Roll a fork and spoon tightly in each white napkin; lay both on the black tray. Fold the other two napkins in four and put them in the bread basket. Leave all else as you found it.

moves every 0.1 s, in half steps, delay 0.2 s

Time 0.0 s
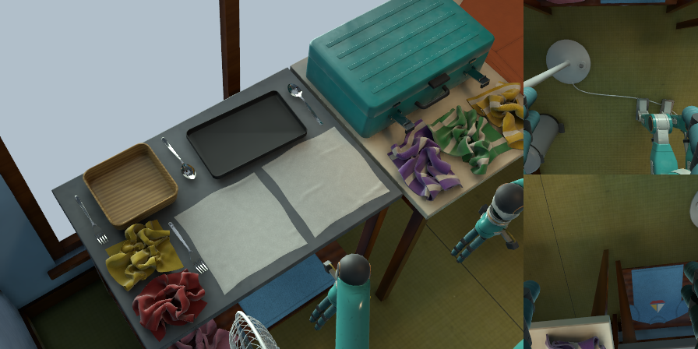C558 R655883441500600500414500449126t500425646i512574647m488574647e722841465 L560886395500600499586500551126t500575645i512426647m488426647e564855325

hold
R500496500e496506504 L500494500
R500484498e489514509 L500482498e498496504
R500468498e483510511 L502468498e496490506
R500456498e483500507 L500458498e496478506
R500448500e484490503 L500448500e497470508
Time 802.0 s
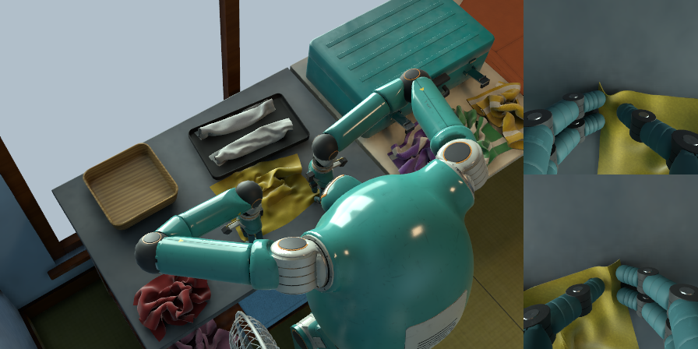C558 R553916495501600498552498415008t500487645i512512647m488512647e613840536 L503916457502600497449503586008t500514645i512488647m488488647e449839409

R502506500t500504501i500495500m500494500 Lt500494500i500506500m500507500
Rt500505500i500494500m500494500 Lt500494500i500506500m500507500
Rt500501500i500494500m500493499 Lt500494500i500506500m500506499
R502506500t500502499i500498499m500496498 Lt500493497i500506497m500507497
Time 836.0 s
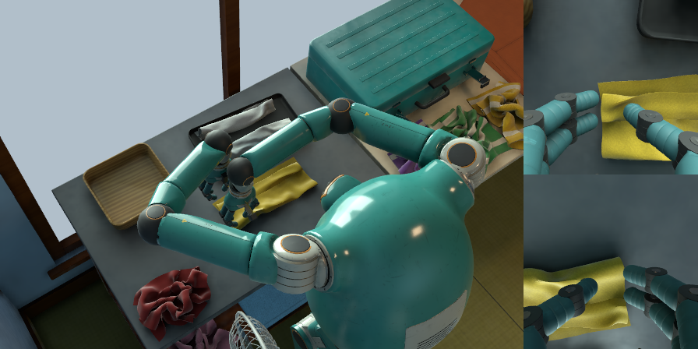C558 R496902468497600499414497449023t500479645i512519646m488519647e562833505 L480902487497600499586503552022t500520645i512481646m488481646e451828421

R573500564496498506500e580498574 L498500494498500506500
R571500568496500506500e589500569 L497502492495500508500
R567500571495500508500e594500561 L497502490495500508500
R566506575493500508500e600502556 L501506488495500510500
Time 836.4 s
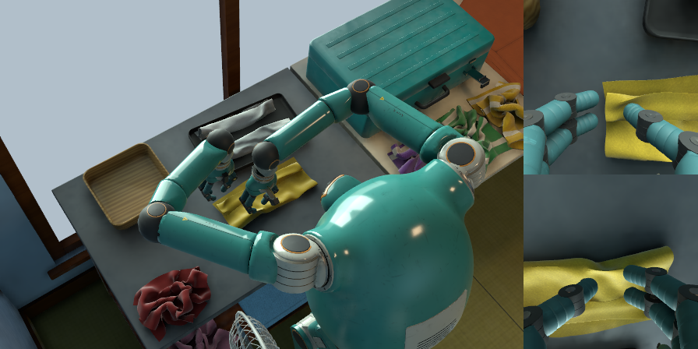C558 R511902480493600496415491448023t500479645i512519646m488519647e577832521 L480902486494600496585507552022t500520645i512481646m488481646e451828423

R562508581493500510500 L501508484493500510500
R558510583495500510500 L503512482493500510500
R550516578495500508500 L508518479495500508500
R542522574496500506500 L510522473496500506500
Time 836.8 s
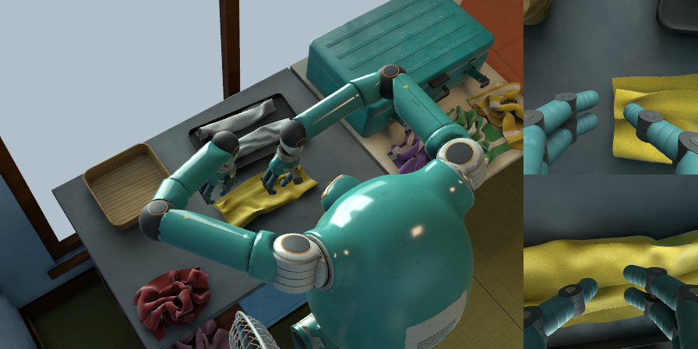C558 R525903496486599492416484449023t500479645i512519646m488519647e598832533 L479903483487599492584515552022t500520645i512481646m488481646e451828424

R530528558 L510526473498500504500
R517530539 L510526477
R508522521 L507516485
hold
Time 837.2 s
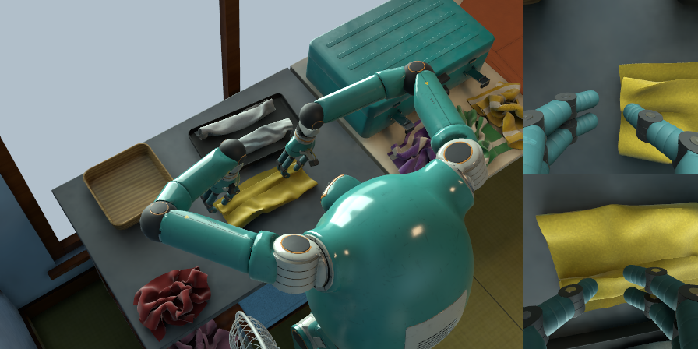C558 R534907511481598489417478449023t500479645i512519646m488519647e614834537 L481908478482598489584521551022t500520645i512481646m488481646e452830424

L500500500
hold
R500502500 L500502500
R498508500 L500508498
R498516502 L500516498
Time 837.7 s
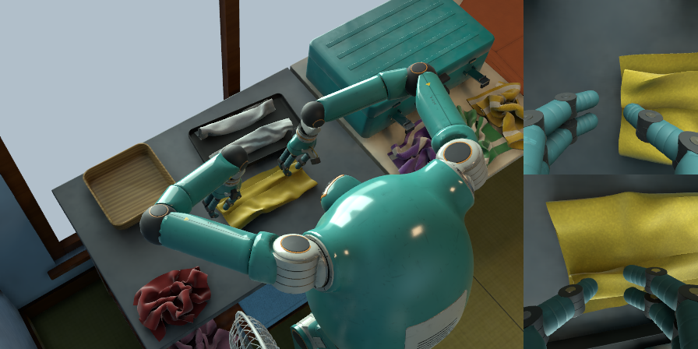C558 R535910514482598489417479449023t500479645i512519646m488519647e615835537 L482910476482598489583521551022t500520645i512481646m488481646e451831423

R498520502 L500520498
R498518502 L500518500
R498510500 L500512500
hold
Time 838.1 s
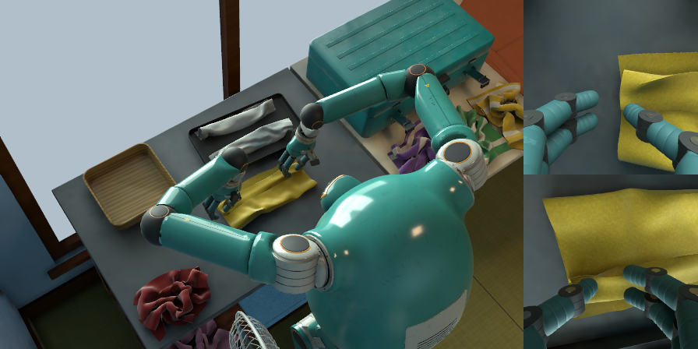C558 R535913514482598489416479449023t500479645i512519646m488519647e615837537 L482913476482598489584521551022t500520645i512481646m488481646e452833423

R500500500
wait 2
L500500500498502500500
R500502500500500498500
hold
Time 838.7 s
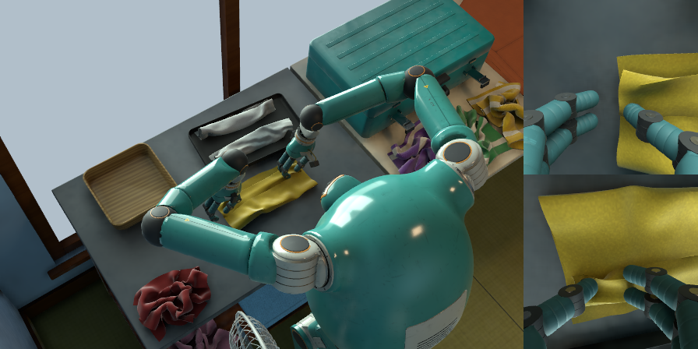C558 R535914514482598489417479449023t500479645i512519646m488519647e615838537 L482914476482598489583521551022t500520645i512481646m488481646e452834423

R500502502 L500502500
R500502502
R498502502 L500502502
R498502504 L498502506
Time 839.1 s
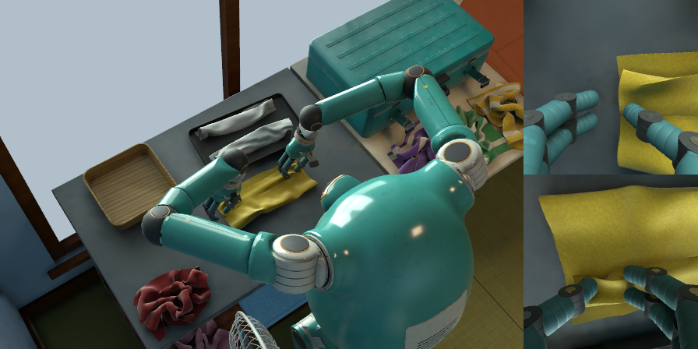C558 R535915514483598489416480449023t500479645i512519646m488519647e614838537 L482914476482598489584521550022t500520645i512481646m488481646e452834423

R496504506 L495502508
R495504508 L493500508
R495502510t500500501 L493500510
R493502512t500499501 L493502512
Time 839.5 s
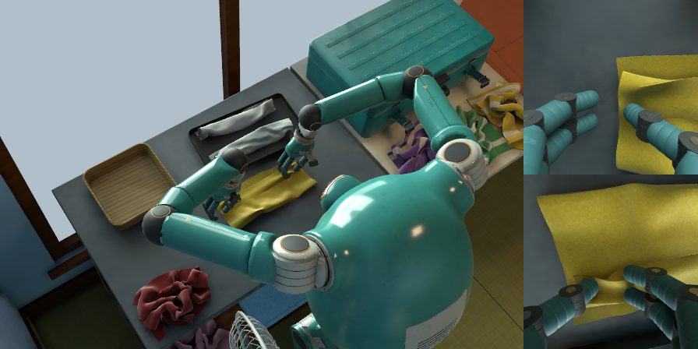C558 R534915515483598489416480449022t500480645i512519646m488519647e614838537 L482915476482598489584521550022t500520645i512481646m488481646e452834424

R491502513 L491502513
R491502513 L489502515
R493502513t500497501 L489500515
R495502510 L493500510
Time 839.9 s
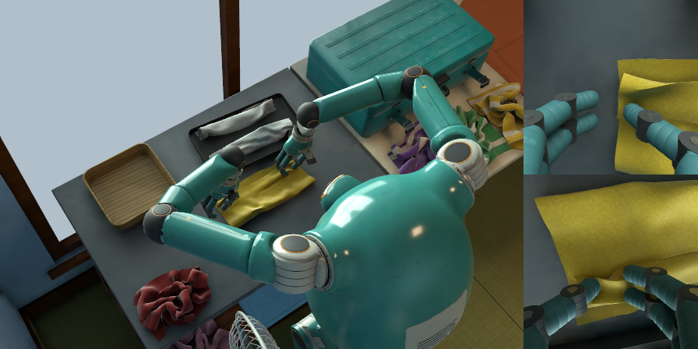C558 R533915517483598489416480449021t500482645i512519646m488519647e613838536 L480915479482598489584521550022t500520645i512481646m488481646e453834425

hold
hold
Rt500496501
hold
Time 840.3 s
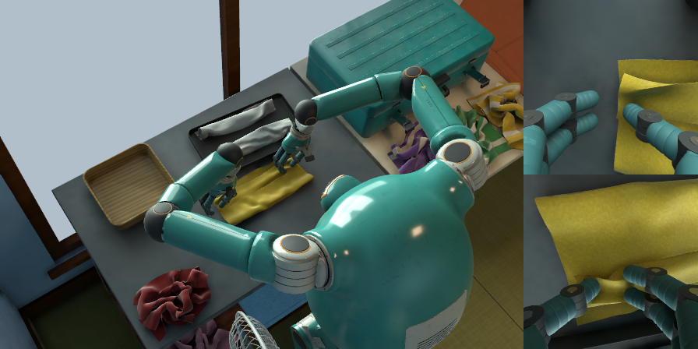C558 R532915519483598489416480449021t500481645i512519646m488519647e612838536 L479915481482598489584521550021t500520645i512481646m488481646e453834426

hold
R502502496t500497501 L502502496
R505502490 L505502492
R509502487 L507502488t500501501
R509502485t500497501 L507502487
R509502485 L507502487
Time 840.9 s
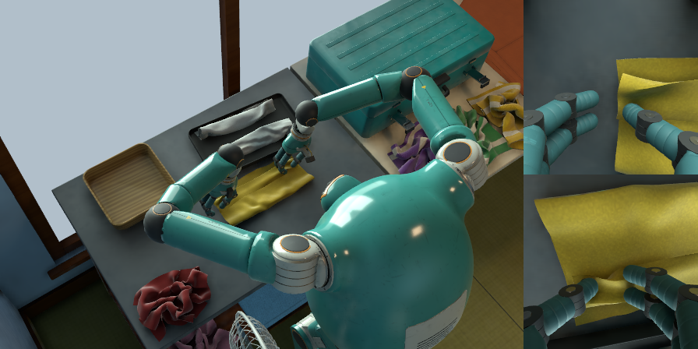C558 R532915518483598489416480449022t500480645i512519646m488519647e613838536 L479915480482598489584521550021t500520645i512481646m488481646e453834425

R509504487 L509502487t500502501
R509504487t500498501 L509502487500498500500
R511502485 L507502487
R511502485 L507502487500500500500t500503500
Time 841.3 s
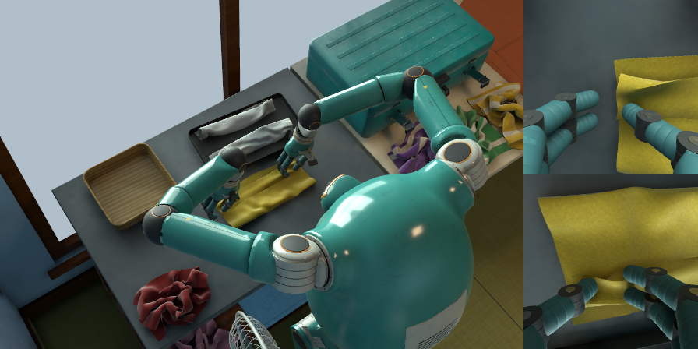C558 R534915515483598490416480449023t500479646i512519646m488519647e614838536 L481915477482598489584521550021t500519646i512481646m488481646e452834424

R509504485500502502500 L509502487
R509504485t500499501 L509502485
R511502485 L507500487t500502501
R507502488t500499500 L505500490
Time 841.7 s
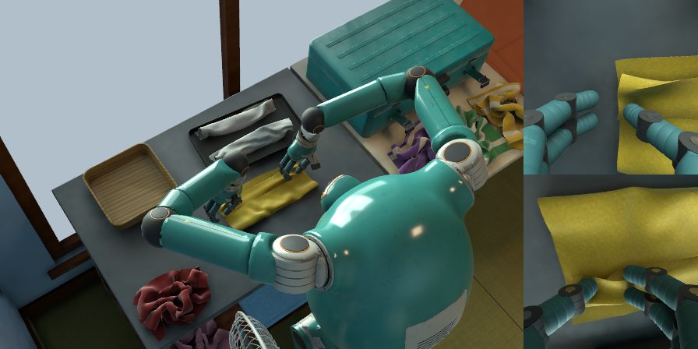C558 R536915512482598490416479449023t500479646i512519646m488519647e615839537 L483915474482598489584521551022t500520645i512481646m488481646e452834423

hold
hold
hold
R498478494498498500500 L498484502
R495456488t500499500 L498468504
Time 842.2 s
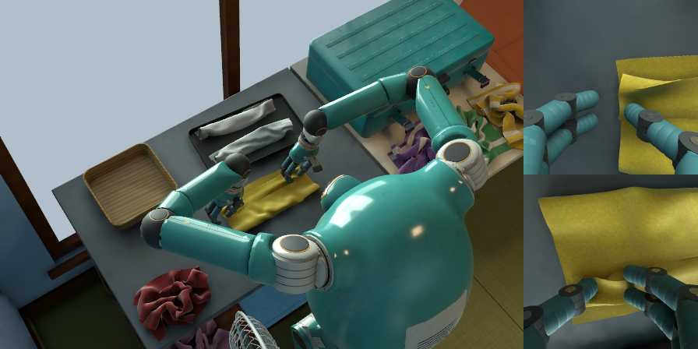C558 R537915510482598490416479450023t500479646i512519646m488519647e616839537 L484915473482598489584521551023t500521646i512481646m488481646e451834422

R486456473t500501500 L495470510t500499500
R475474456500500498500 L495482512
R463484437 L495490514
R450486424 L495494516
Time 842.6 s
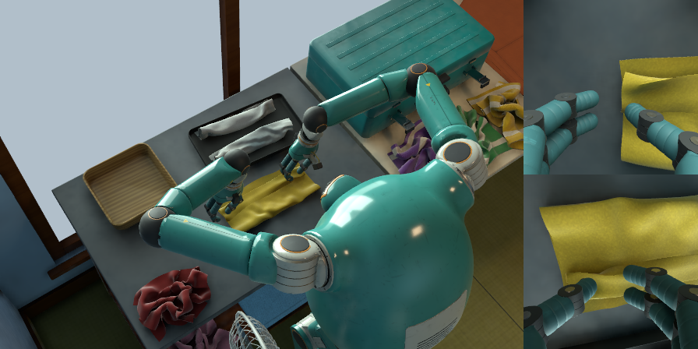C558 R536908508482598489417479449024t500479646i512519646m488519647e615836537 L483910473482598489584521551023t500522646i512481646m488481646e451832422

R442490415 L495496516
R436494415e410506465 L495496516
R432498422e413504459 L493498517
R431500430e417506455 L495500516
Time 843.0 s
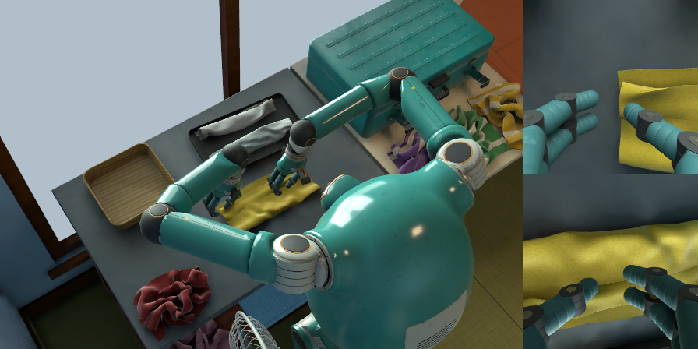C558 R526905492483598489416479449022t500480646i512519646m488519647e600837533 L482909477482598489584521551022t500521646i512481646m488481646e452831424

R431502438e425508452 L497502514
R428506444e430508448 L497502514
R426510448e432506443 L497502514
R430514450 L497504512
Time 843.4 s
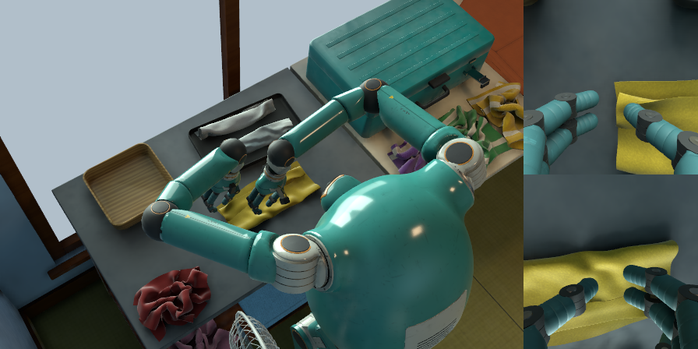C558 R511905477483598489416480449022t500480646i512519646m488519647e582838524 L481908480482598489584521551022t500521646i512481646m488481646e452831426

R441512459 L499504510
R458510471 L499504508
R477506484
hold
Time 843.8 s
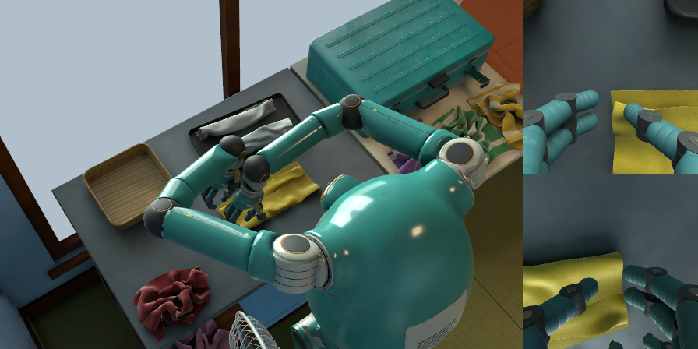C558 R496907467483598489416480449022t500480646i512519646m488519647e568840511 L480909483482598489584521551022t500521646i512481646m488481646e453832427

hold
hold
R496510500 L498508500
R490518499 L498514500
